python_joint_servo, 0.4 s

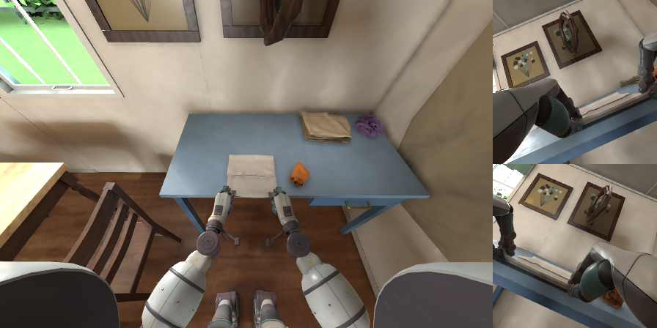R joints -20 21 -19 116 -88 -17 107, 467 -124 828, 74 20 -64, 66 -1 75, 0, tips 21 45 155, 30 63 155, 6 62 155. L joints -18 17 -23 115 -86 -18 100, 470 72 828, 74 -21 -64, -66 -1 -75, 0, tips 21 -47 154, 32 -65 156, 6 -64 155. Torso joints 571. Base. Head 0 52. Camera 97 1 1543, 62 0 -79, 0 -100 0
right.servo_j([-0.342, 0.366, -0.332, 2.017, -1.544, -0.290, 1.871])
right.gripper.move(0.000)
right.move_thumb(0.021, 0.045, 0.155)
right.move_index(0.030, 0.063, 0.155)
right.move_middle(0.006, 0.062, 0.155)
left.servo_j([-0.308, 0.294, -0.401, 2.002, -1.497, -0.316, 1.743])
left.gripper.move(0.000)
left.move_thumb(0.021, -0.047, 0.154)
left.move_index(0.032, -0.065, 0.156)
left.move_middle(0.006, -0.064, 0.155)
torso.move(0.571)
base.move(0.000, 0.000, 0.000)
head.move(0.001, 0.908)

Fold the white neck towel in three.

right.servo_j([-0.218, 0.550, -0.466, 2.129, -0.858, -0.512, 1.376])
right.move_thumb(0.023, 0.069, 0.147)
right.move_index(0.029, 0.049, 0.149)
right.move_middle(0.006, 0.057, 0.152)
left.servo_j([-0.189, 0.440, -0.514, 2.117, -0.854, -0.543, 1.266])
left.move_thumb(0.023, -0.067, 0.147)
left.move_index(0.029, -0.050, 0.150)
left.move_middle(0.007, -0.057, 0.152)
head.move(0.003, 0.909)
